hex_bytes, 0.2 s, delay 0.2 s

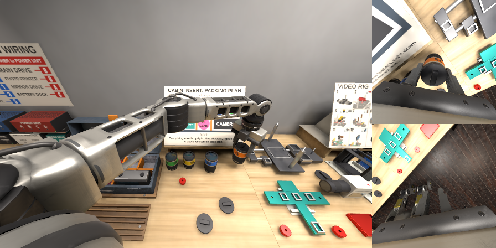R 450 234 -23, 0 100 0, 85 0 -52, 22. L 239 390 378, 0 100 0, 63 0 -77, 54. Base. Head 31 34. Camera 506, 0 57 82, 100 0 0

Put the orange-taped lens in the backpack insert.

800800800800800800CBF6686C374C800800800988800800800800800
